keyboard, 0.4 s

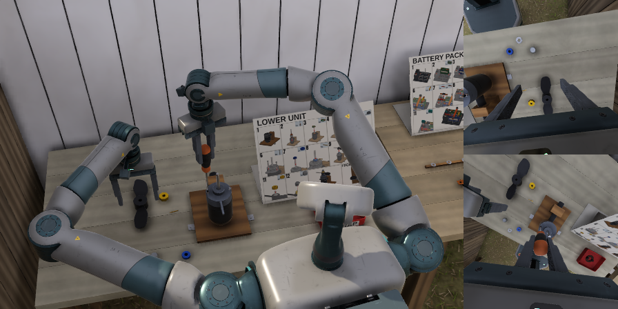R -114 1121 1135, -1 100 1, 84 0 54, 29. L -327 1259 1099, 0 100 0, -98 0 -18, 98. Camera 2287, -2 70 71, 100 3 0

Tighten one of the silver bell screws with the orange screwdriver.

R> a3 r1 e45 x28
